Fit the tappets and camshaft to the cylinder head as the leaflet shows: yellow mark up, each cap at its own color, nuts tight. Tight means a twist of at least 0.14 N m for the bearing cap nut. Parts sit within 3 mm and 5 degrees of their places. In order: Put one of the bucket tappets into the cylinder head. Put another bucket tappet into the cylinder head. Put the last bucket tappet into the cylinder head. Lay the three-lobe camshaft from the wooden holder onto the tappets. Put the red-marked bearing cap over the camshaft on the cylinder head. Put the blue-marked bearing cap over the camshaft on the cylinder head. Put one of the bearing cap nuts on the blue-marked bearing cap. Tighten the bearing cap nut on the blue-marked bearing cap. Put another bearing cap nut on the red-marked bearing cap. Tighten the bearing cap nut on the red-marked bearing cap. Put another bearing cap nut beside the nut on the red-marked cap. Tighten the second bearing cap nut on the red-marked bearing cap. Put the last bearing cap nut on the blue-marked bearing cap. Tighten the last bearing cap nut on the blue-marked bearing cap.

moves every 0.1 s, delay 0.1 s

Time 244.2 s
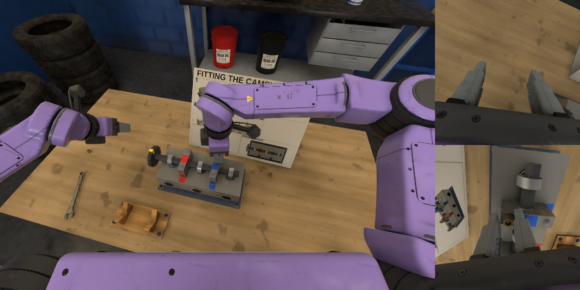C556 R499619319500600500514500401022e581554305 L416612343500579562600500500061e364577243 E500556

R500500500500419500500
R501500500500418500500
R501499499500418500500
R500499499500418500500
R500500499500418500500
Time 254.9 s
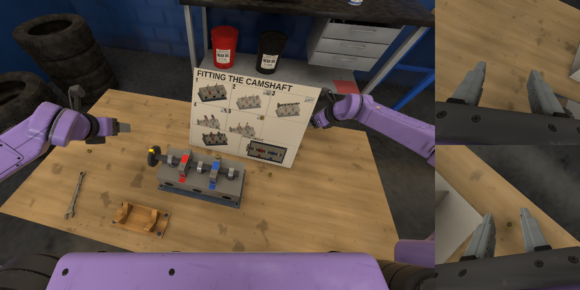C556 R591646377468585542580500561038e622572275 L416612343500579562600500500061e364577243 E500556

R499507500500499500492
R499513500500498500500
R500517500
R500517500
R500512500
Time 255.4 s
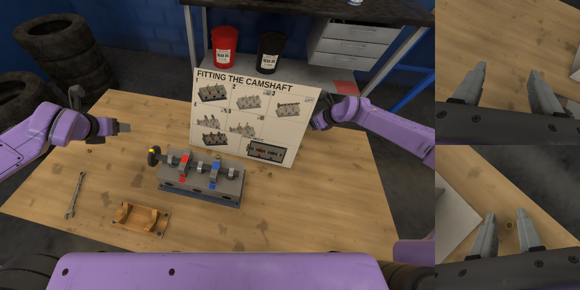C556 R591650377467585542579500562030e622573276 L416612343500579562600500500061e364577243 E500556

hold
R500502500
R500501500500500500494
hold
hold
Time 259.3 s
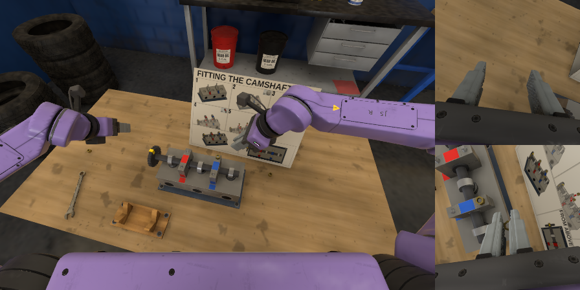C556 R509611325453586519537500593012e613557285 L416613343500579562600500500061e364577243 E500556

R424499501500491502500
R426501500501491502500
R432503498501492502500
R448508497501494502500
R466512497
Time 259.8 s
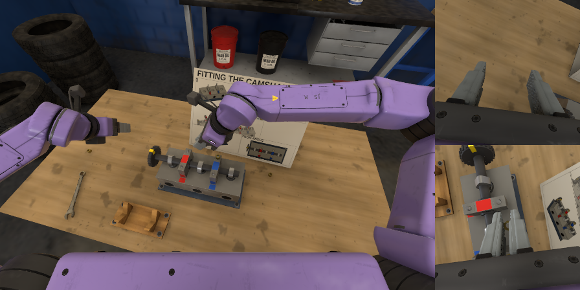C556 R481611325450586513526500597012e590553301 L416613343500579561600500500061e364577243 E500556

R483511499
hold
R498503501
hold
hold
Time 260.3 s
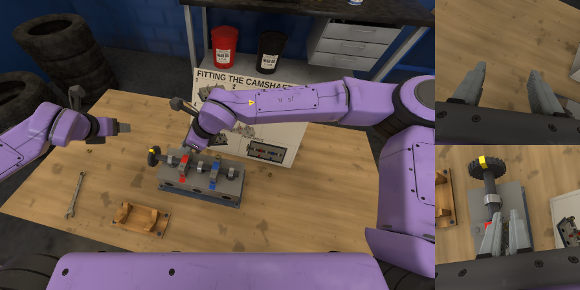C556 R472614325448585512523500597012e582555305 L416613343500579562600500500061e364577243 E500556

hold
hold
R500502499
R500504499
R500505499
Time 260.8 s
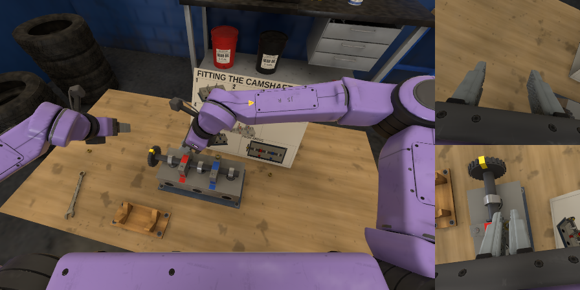C556 R472615325448585512523500597012e582555305 L416613343500579562600500500061e364577243 E500556

R500505500
R500505500
R500505500
R500505500
R499504499
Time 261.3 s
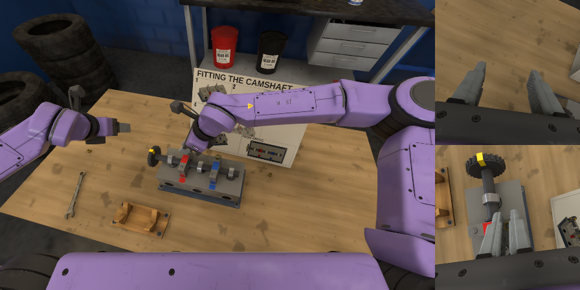C556 R472617325448585513523500597012e582556305 L416613343500579562600500500061e364577243 E500556

R500500499
hold
hold
hold
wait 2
R500500500499505500500
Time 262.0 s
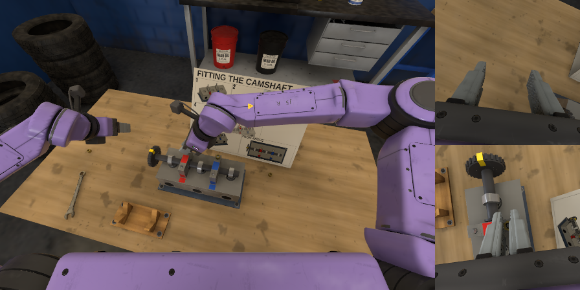C556 R472616325448585513523500597012e582556305 L416613343500579562600500500061e364577243 E500556

R500500500499512500500
R500500501500520500500
R500500501500527500500
R501500502500532500500
R501500502499536500500
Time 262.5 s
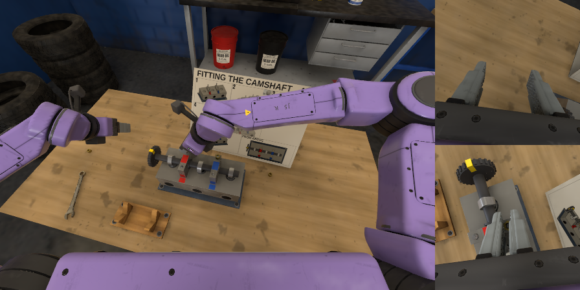C556 R472617325452585523543500590012e581553305 L416613343500579562600500500061e364577243 E500556

R502500502499537500500
R502500502500538500500
R502500502500539500500
R503500501500539500500
R503500501500536500500
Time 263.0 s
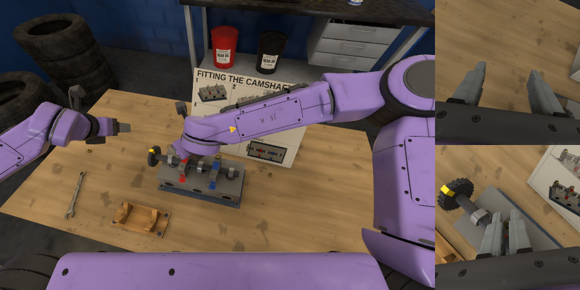C556 R473617326469585543581499559012e572547305 L416613343500579562600500500061e364577243 E500556

R502500501500530501518
R502500500500521501500
hold
R501499500500505500500
hold
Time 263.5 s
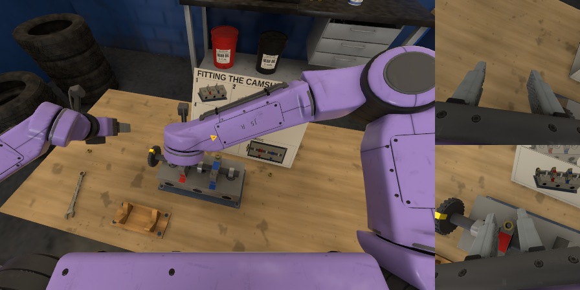C556 R474617326484585551595500530030e562543304 L416613343500579562600500500061e364577243 E500556

hold
R499500500499497500500
R498500500497480498500
R497500499494462497500
R498499497492446494500
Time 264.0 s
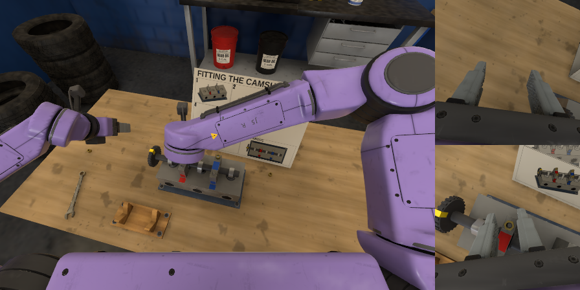C556 R473617326481586548593499537030e563544304 L416613343500579562600500500061e364577243 E500556

R498499496491439493500
R499499496492436492500
R498499496493435492500
R499499496495434491500
R500499496497434490500
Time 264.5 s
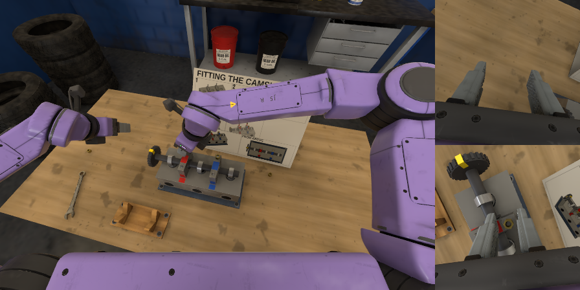C556 R472616325465593515537499593030e573550306 L416613343500579562600500500061e364577243 E500556

R501500496499434489500
R502500496501434489500
R503501497503434490500
R504501498505434491500
R504501500507434492500
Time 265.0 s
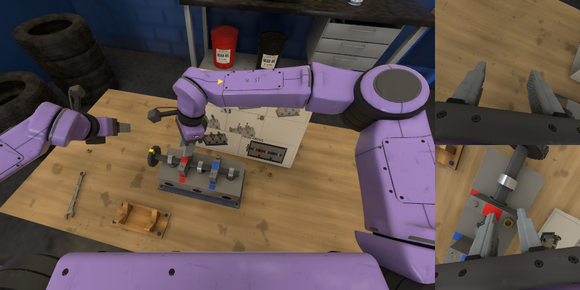C556 R473617324479597489453500588030e566552307 L416613343500579562600500500061e364577243 E500556

R504502501509434493500
R503502502510435494500
R502502501511435495492
R501502501512435497500
R501502500511438499500
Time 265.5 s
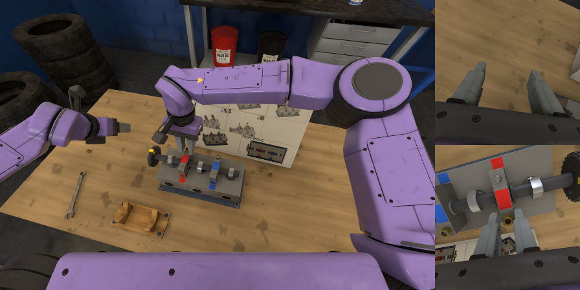C556 R474617324498600491402499520022e556548306 L416613343500579562600500500061e364577243 E500556

R500501500508454500500
R500500500505473500500
hold
hold
hold
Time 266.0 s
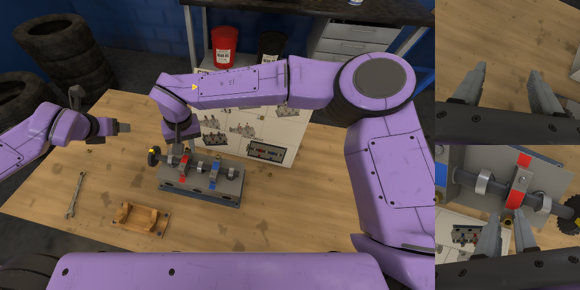C556 R474618324500600500404500471022e554546305 L416613343500579562600500500061e364577243 E500556

hold
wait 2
R501500500500493500500
R500500500500491500478
R500500500500512500500
R500500500500541500500
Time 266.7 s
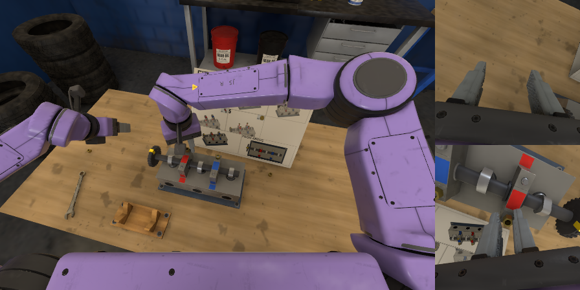C556 R474618324500600500406500466013e554546305 L416613343500579562600500500061e364577243 E500556

R501500500500565500500
R501500500500577500500
R501500500500581500500
R501500500500583500500e501500500
R501500500500584500500
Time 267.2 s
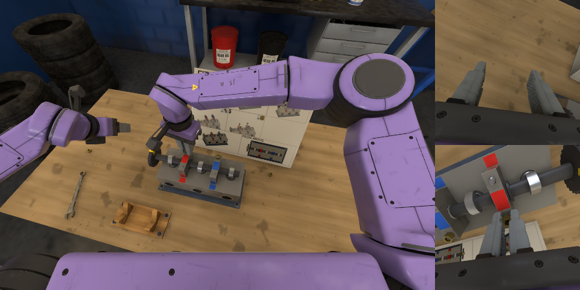C556 R474618324500600500413500549012e555546305 L416613343500579562600500500061e364577243 E500556

R501500500500584500500
R501500500500584500500
R502500499500583500500
R502500499500583500500
R502500499500583499500
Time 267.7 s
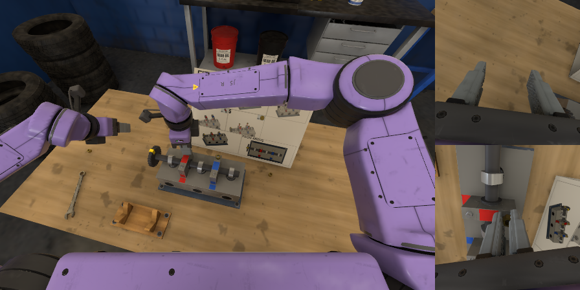C556 R474618324500600500506500600012e555547306 L416613343500579562600500500061e364577243 E500556

R502500499500584499500e499498499
R502500499500584499500
R502500499500584499500
R501500498500584500500
R501500498500584500500
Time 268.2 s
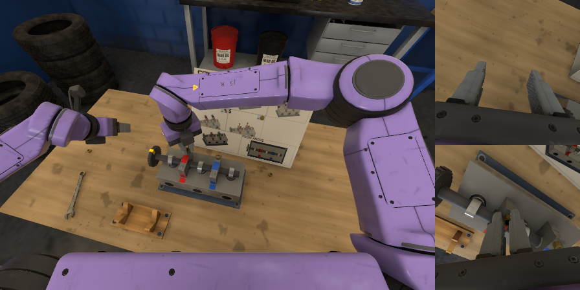C556 R474618324500600500592500539012e555547306 L416613343500579562600500500061e364577243 E500556

R501500498499583500500
R501500498499583500500
R501500498499583500500
R501500498500584500500
R500500498500584500500
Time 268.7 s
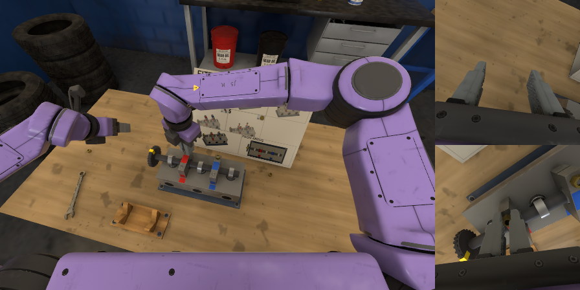C556 R474618324500600500575500434012e555548306 L416613343500579562600500500061e364577243 E500556

R500500499500584500500
R500500499500579500500
R500500499500558500500
R500500499500530500510
R500500499500491500500
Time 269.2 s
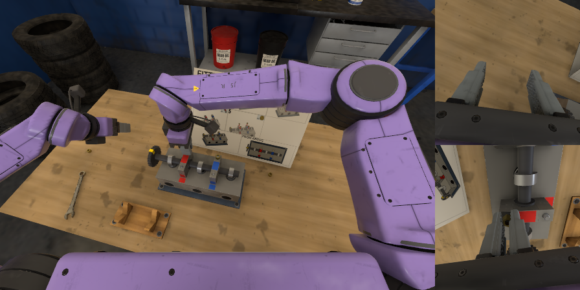C556 R474618324500600500485500401012e555549307 L416613343500579562600500500061e364577243 E500556

R500500499500457500500
R500500500500434500500
R500500500500423500500
R500500500500420500500
R500500500500419500500
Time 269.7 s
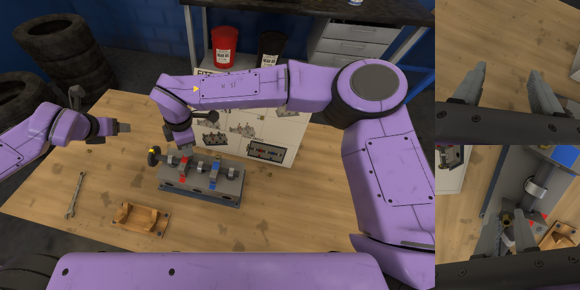C556 R474618324500600500545500411022e555549306 L416613343500579562600500500061e364577243 E500556

R500500500500418500500
R501500500500418500500
R501500500500418500500
R501500500500419500500
R500500500500419500500
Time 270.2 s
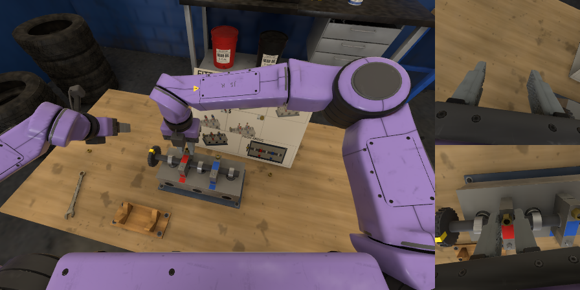C556 R475618324500600500600500499022e555548306 L416613343500579562600500500061e364577243 E500556

R500499500500419500500
R500499500500418500500
R500500500500418500500
R500500500500418500500
R500500500500418500500
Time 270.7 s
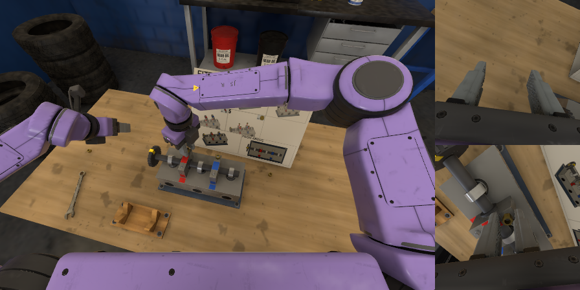C556 R475618324500600500548500588022e555547306 L416613343500579562600500500061e364577243 E500556

R500500500500418500500
R500500500500418500500
R500500500500419500500
R500500500500419500500
R500500500500419500500
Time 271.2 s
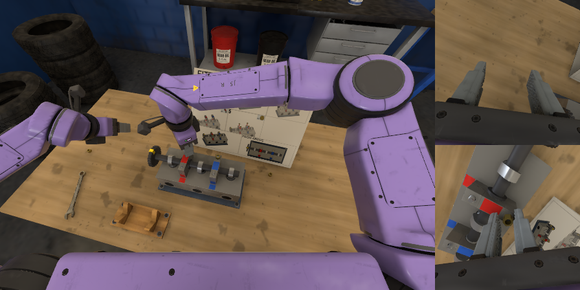C556 R474618324500600500444500583022e555547306 L416613343500579562600500500061e364577243 E500556

R500500500500418500500
R500500500500418500500
R500499500500422500500
R501499500500443500500
R501500500500466500500
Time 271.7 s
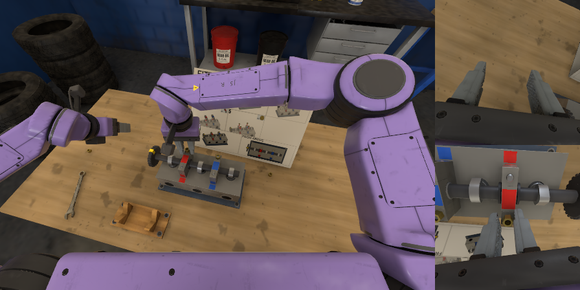C556 R474618324500600500400500490022e555547306 L416613343500579562600500500061e364577243 E500556

hold
hold
R500500500
hold
R500499499500504499478
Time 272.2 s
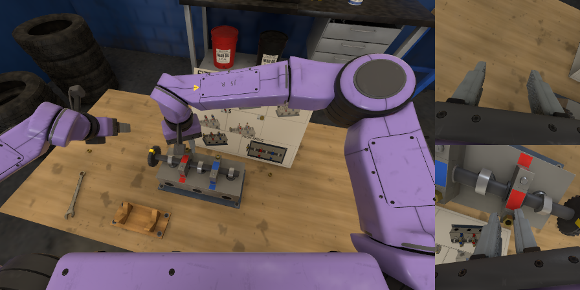C556 R475618324500600500404500470022e555547306 L416613343500579562600500500061e364577243 E500556

R500500499500525499500e498496498
R500500500500549500500
R501500500500568500500
R501500500500577500500
R501500500500581500500
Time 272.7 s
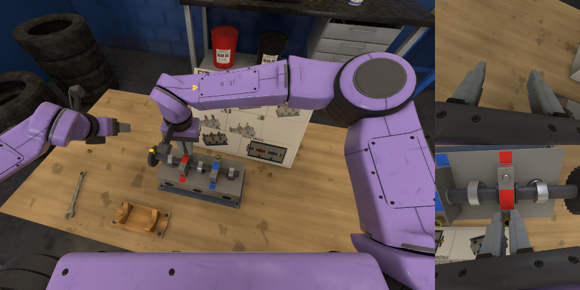C556 R474618324500600500402500519012e555546305 L416613343500579562600500500061e364577243 E500556

R501500500500582500500
R501500500500583500500
R501500500500582500500
R502500500500582500500
R502500499500582500500
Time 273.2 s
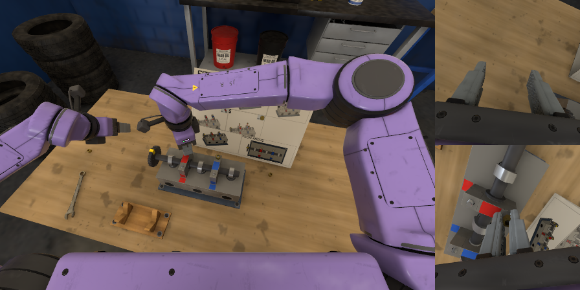C556 R474618324500600500471500596012e555547305 L416613343500579562600500500061e364577243 E500556

R502500499500583500500
R502500499500583500500e500499500
R502500499500583500500
R502500499500582500500
R502500498500582500500
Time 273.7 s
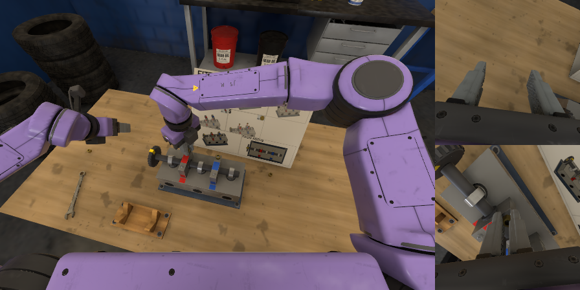C556 R474618324500600500573500569012e555547306 L416613343500579562600500500061e364577243 E500556

R501500498499582500500
R501500498499582500500
R501500498499582500500
R501500498499582500500
R501500498499583500500
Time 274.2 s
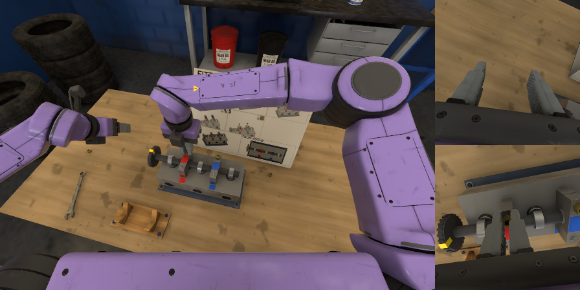C556 R474618324500600500597500478012e555548306 L416613343500579561600500500061e364577243 E500556

R501500498500583500500
R500500498500583500500e500501500
R500500498499582500500
R500500499499578500500
R500500499500558500500
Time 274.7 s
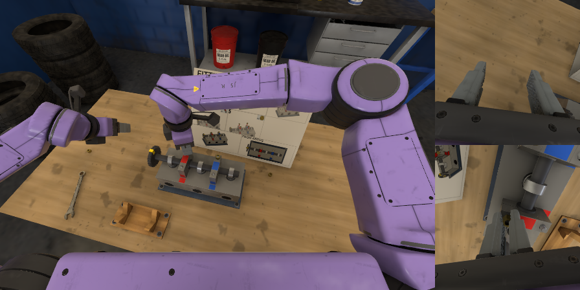C556 R474618324500600500513500401012e555549306 L416613343500579562600500500061e364577243 E500556

R500500499500530500510
R500500499500490500500
R500500500499457500500
R500500500499434500500
R500500500500423500500
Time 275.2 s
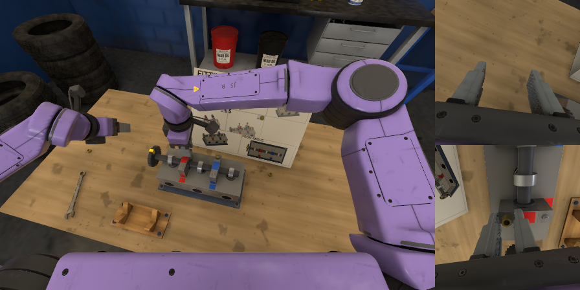C556 R474618324500600500492500400022e555549307 L416613343500579562600500500061e364577243 E500556

R500500500500420500500
R500500500500419500500
R500500500500419500500
R500500500500418500500
R500500500500418501500
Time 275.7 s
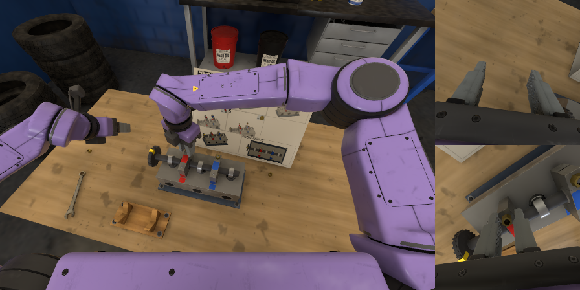C556 R474618324500600500582500443022e555548306 L416613343500579562600500500061e364577243 E500556

R500500500500418500500
R501499500500418500500
R501499500500418500500
R500499500500418500500
R500500500500419500500
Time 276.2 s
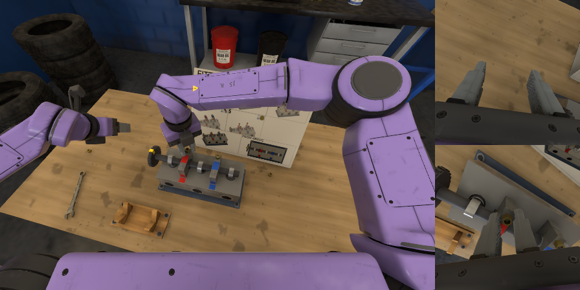C556 R474618324500600500583500556022e555548306 L416613343500579562600500500061e364577243 E500556

R500500500500419500500
R500500500500419500500
R500500500499418500500
R500500500499418500500
R500500500499418500500
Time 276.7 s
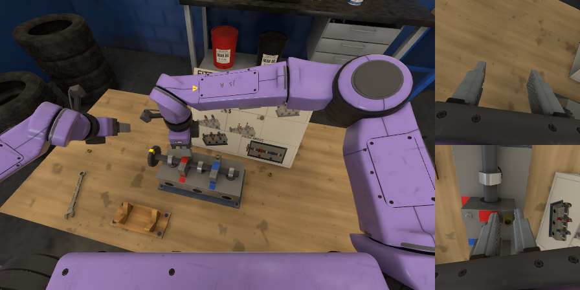C556 R474618324500600500489500599022e555547306 L416613343500579562600500500061e364577243 E500556

R500500500500418501500
R500500500500419501500
R501500500500419500500
R501500499500419500500
R500500500500422500500
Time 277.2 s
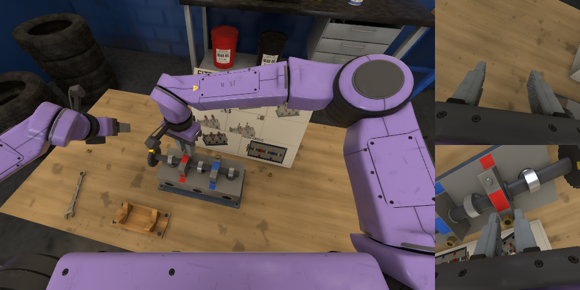C556 R474618324500600500407500536022e555547306 L416613343500579562600500500061e364577243 E500556

R500500500500442500500
R500499500500466500500
hold
hold
hold
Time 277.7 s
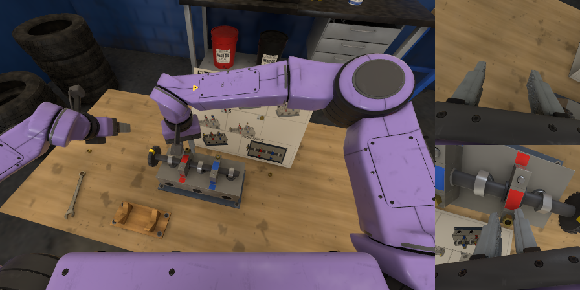C556 R474618324500600500403500475022e555547305 L416613343500579562600500500061e364577243 E500556

hold
R500500500500524500478e499497499
R500500500500548500500
R500501500500569500500
R501501500500578500500
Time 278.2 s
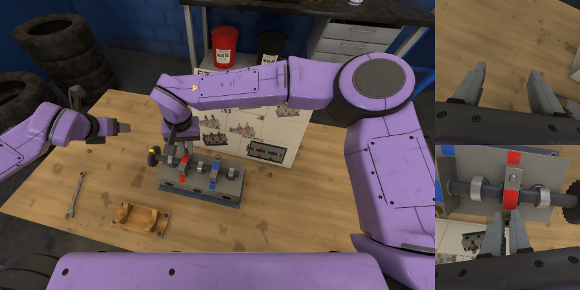C556 R474618324500600500400500502012e554546305 L416613343500579562600500500061e364577243 E500556

R501501500500581500500
R501501500500582500500
R501501500500581500500
R501501500500581500500
R502501500500581500500
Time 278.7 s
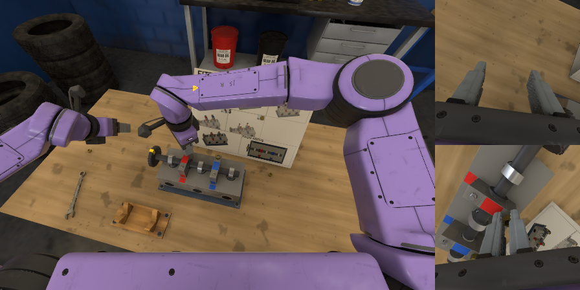C556 R474618324500600500445500583012e555547306 L416613343500579562600500500061e364577243 E500556

R502501499500582500500
R502501499500582500500e500498499
R502501499500582499500
R502501499499582499500
R502501499499582499500
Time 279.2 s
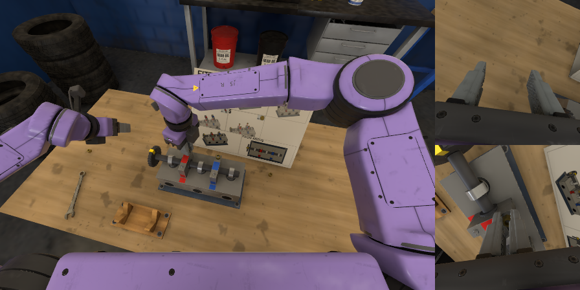C556 R474618324500600500557500582012e555547305 L416613343500579562600500500061e364577243 E500556

R501501498499581500500
R501501498500581500500
R501501498500581500500
R501501498500582500500
R501501498499582500500
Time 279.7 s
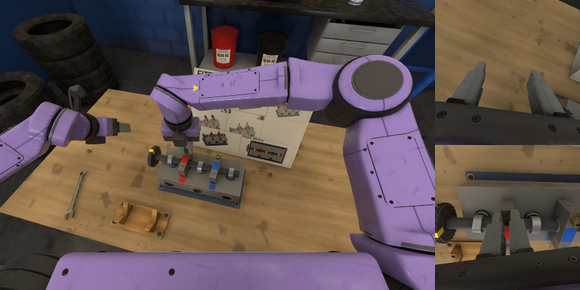C556 R474618324500600500599500487012e555547306 L416613343500579562600500500061e364577243 E500556

R501501498499582500500
R500501498499581500500
R500501498499581500500
R500501498499581500500
R500501499499578500500
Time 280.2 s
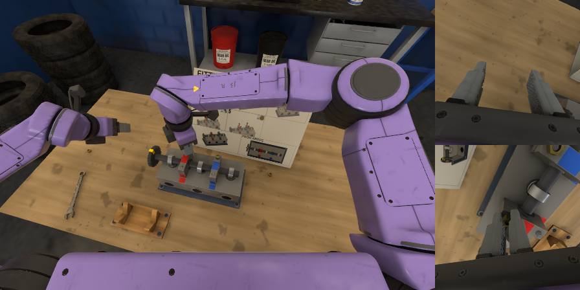C556 R474618324500600500544500410012e555548306 L416613343500579562600500500061e364577243 E500556

R500501499500558500500
R500501499500530500510
R500501499500490500500
R500500500500457500500
R500499500499434500500
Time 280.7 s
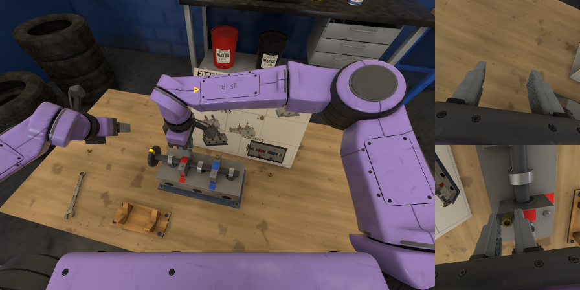C556 R474619324500600500485500401022e555550307 L416613343500579562600500500061e364577243 E500556

R500499500500423500500
R500500500500420500500
R500500500500419500500
R500500500500418500500
R500500500500418500500
